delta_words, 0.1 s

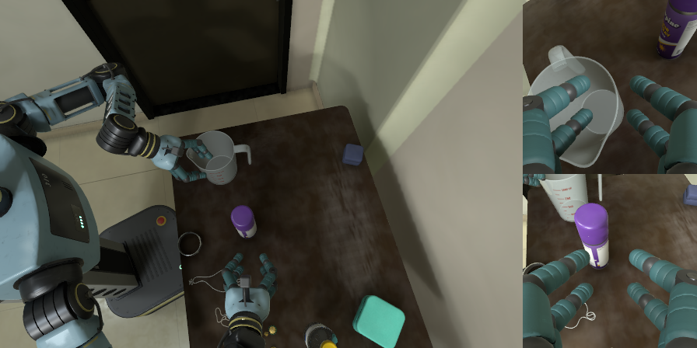R -45 690 48, 2 64 76, 100 -1 -2, 35, tips 19 -26 131, 19 25 131, -19 26 131, -19 -25 131. L -185 746 309, 68 74 -3, -28 22 -93, 35, tips 19 25 131, 19 -26 131, -19 -25 131, -19 25 131. Camera 922, -3 94 35, 100 3 0

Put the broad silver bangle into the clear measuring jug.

R right 1 up 26 tipaway 0t500500500i500501500m500500500r500500500 L up 26 near 1 open 1t500500500i500500500m500499500r500501500
